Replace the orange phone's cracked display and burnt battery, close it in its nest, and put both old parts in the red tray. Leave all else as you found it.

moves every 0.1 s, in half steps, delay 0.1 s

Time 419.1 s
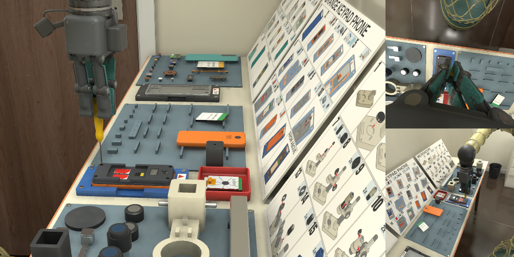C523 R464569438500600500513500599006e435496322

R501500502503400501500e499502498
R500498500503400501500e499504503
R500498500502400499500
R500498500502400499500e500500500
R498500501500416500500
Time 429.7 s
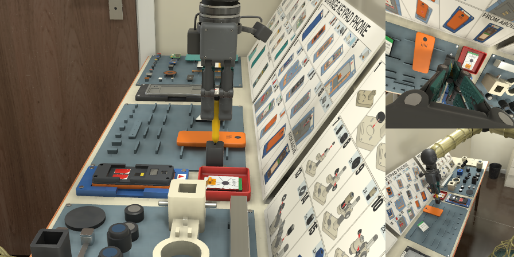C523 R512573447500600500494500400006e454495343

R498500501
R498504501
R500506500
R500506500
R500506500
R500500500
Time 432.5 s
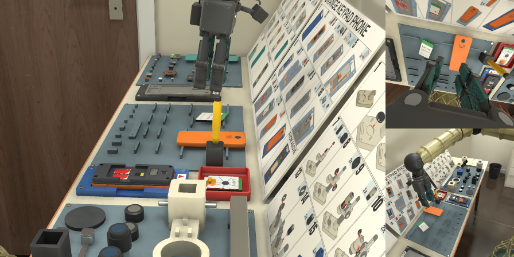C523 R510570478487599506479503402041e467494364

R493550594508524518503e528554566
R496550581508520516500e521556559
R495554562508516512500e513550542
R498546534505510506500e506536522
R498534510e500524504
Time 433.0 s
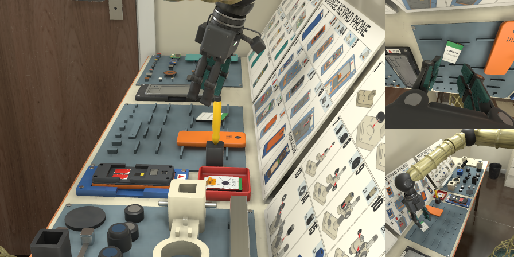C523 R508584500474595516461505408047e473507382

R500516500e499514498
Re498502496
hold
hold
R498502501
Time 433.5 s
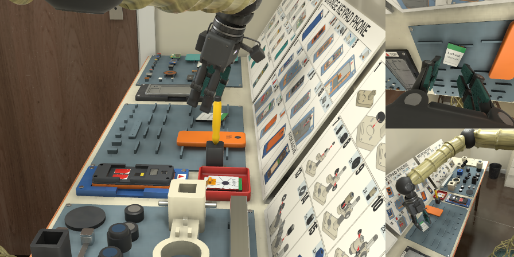C523 R508587500474595517460505408047e474510383

hold
hold
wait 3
R500512500501500502500
R501524502
R501526502501500502500
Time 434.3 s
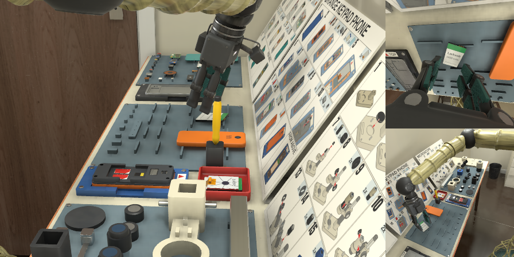C523 R508588500474595517460505408047e474511383

R500518500e498518501
R499510498
hold
hold
hold
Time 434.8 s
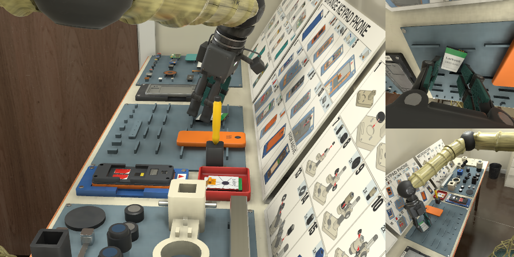C523 R508592500473595517460505408047e473514383

R501498502500500500483
hold
R498500501
hold
hold
R500500500
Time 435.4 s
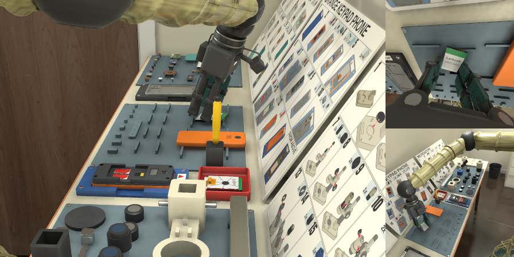C523 R508592500473595517460505408039e473514383

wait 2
R500496500
R500490500
R499482498
R498478496
R491474486500498500500
R484474474499494503500e494492477
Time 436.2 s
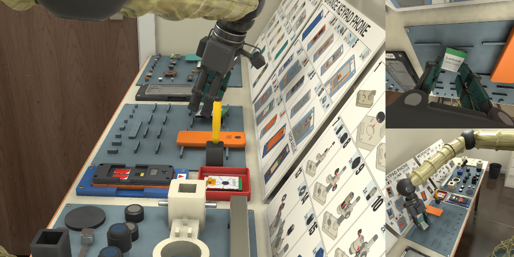C523 R508589500473595517460506408039e473511383

R477478460499494503500
R472484445500492504500
R464488431500490504500e478490438
R459490420498488505500e472498429
R454492415499488507500e466498427
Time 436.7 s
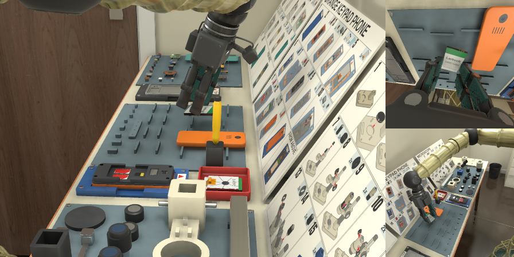C523 R501584487470594515466504406039e469508370

R453492414499488507500e466492426
R453494412498486505500e462492427
R453494412498486505500e457498427
R454490411499486507500e458488433
R451494413499486507500e455492435
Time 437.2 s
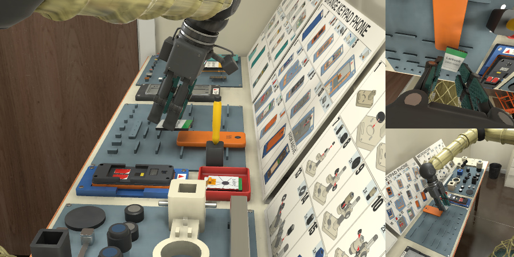C523 R489582463465593510478503403039e459507350

R453498414498488505500e453496436
R458500418498488505500e452496439
R459508426497488508500e459504450
R470506439498490505500e463500458
R475514454e473506471
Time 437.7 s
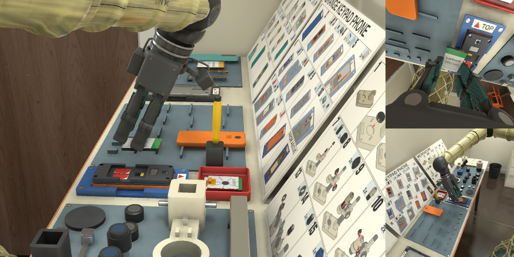C523 R477582440460591505489501401039e446505332

R483512468498496501500
R488514484499496503500
R497504493
hold
R500502500
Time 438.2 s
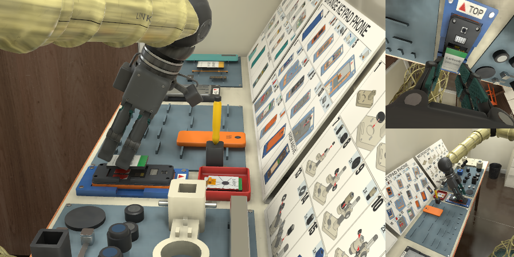C523 R473585432457590503493500400039e441506327

R501500502
hold
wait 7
R500502500
R500506500
R498510501
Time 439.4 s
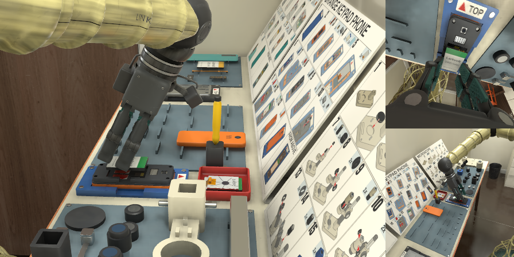C523 R473585432458590503493500400039e441506327

R498510501
R498508501
R500508500
R500508500
R500506500
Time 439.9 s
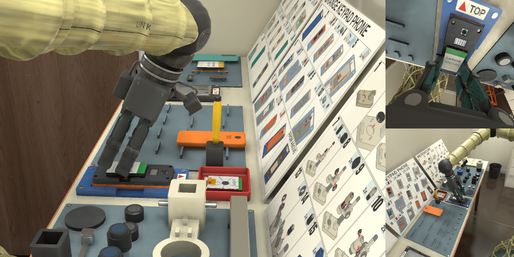C523 R473588432458590503493500400039e442507327

hold
hold
hold
R498504501
R498508501
R501508502e501508502
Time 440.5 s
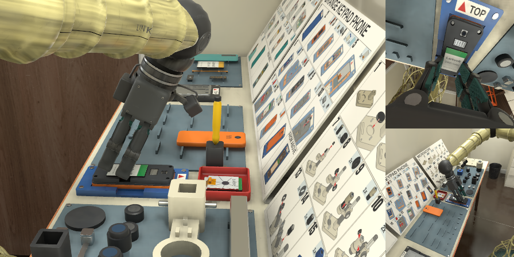C523 R473589432458590503493500400039e442508327

R500512500e502510504
Re501508502
hold
hold
hold
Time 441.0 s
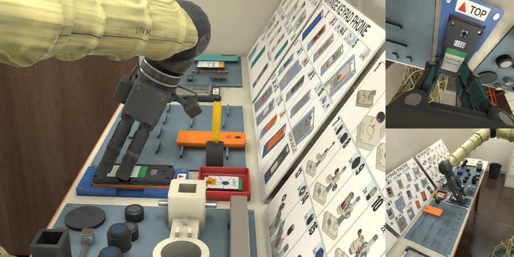C523 R473589432458591503493500400039e442508327

R498506501
R500502500
R500500500
R498498501
hold
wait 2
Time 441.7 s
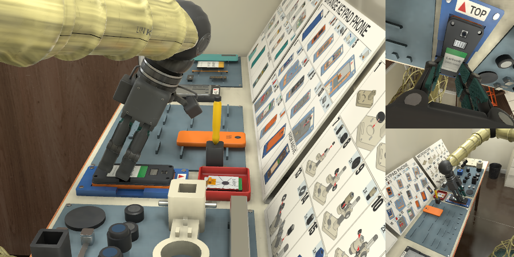C523 R473589432458591503493500400039e442508327

hold
R500498500498500501510
R500498500498500501508
hold
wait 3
R499494503
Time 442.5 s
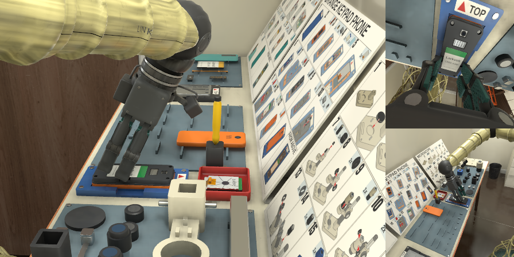C523 R473589432457590502493499400047e442508328

R499490503
R501484502
R503478505501500497503
R508476516500500496500e508492503
R512480530499500494505e515494517
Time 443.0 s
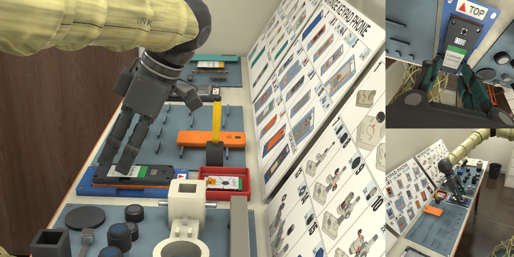C523 R473586433458591503493500400047e442506328

R520486548499498489500e529490530
R529490562500498485505e540488543
R533500577498500481500e548496555
R541500589499500478505e552492564
R546506591498500477500e553496572
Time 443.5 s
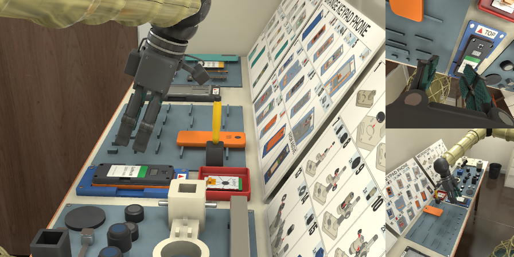C523 R479583447469595502493500400058e450504337

R557506586499500474503e548496570
R572506566500500476500e540494563
R585510545500500476500e530498550
R584516525499500478500e521502536
R574518512500500480500e513502523
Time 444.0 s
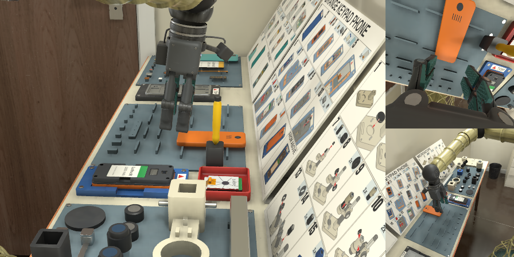C523 R497584467490599500494499400066e463502356

R557514504500500485500e509502515
R540512501499500489500
R525510502
R512508501500500496500
hold
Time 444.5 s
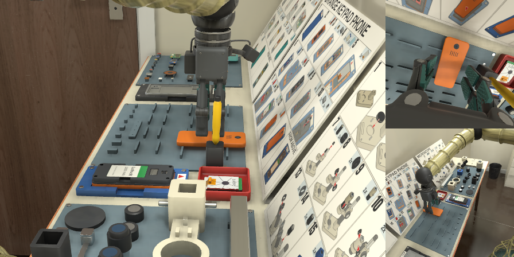C523 R510588469500600500494500400066e465503361

hold
hold
hold
hold
R499500498
hold
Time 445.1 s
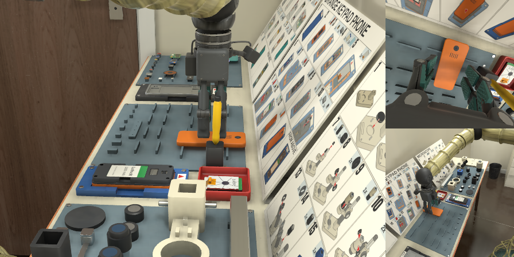C523 R511588469502600500494500400066e465503361

hold
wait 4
R499512503
R497524503500502500500
R499526503
R500520500e499514498
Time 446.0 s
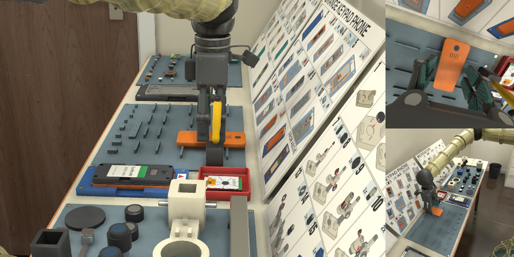C523 R511591469502600500493500400066e465504361

Re498510496
R498502501
hold
hold
R500500500500500500479
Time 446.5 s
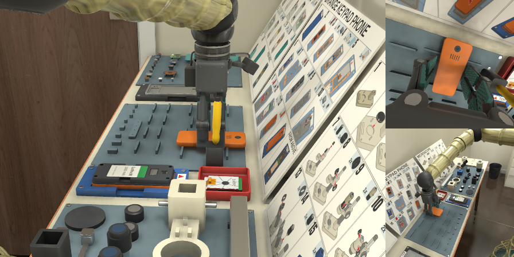C523 R511594469502600500493500400066e466506361

hold
hold
hold
hold
hold
R500494500
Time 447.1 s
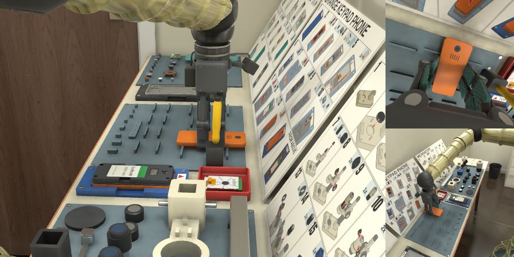C523 R511594469502600500493500400055e466506361

R500490500
R498484501
R494478501
R484474499e495490489
R470474496e492494484
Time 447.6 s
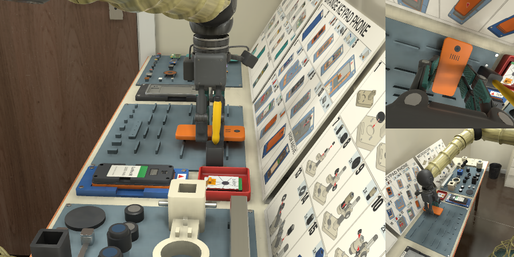C523 R510590469502600500493500400055e465504361

R452480496
R437484492
R425486480e479492464
R418490465e470498450
R429492438e457492432
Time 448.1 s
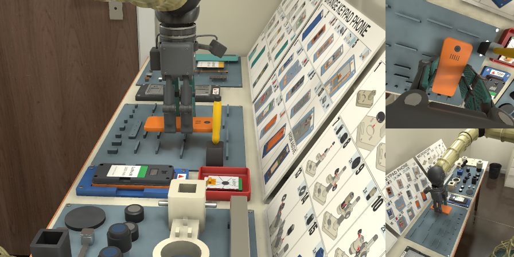C523 R493585465503600500493500400055e461501354

R447492419e447492423
R459498411e438498418
R467502410e437500421
R476502419e440500433
R480508432
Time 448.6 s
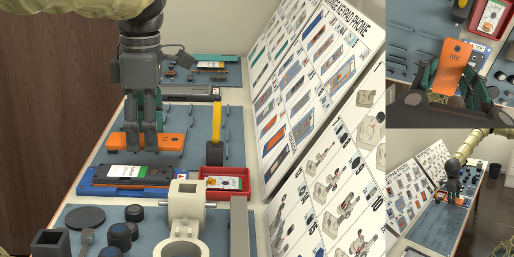C523 R481584443502600500493500400055e446500333

R483516448
R490510465
R493514481
R497508493
R499504498
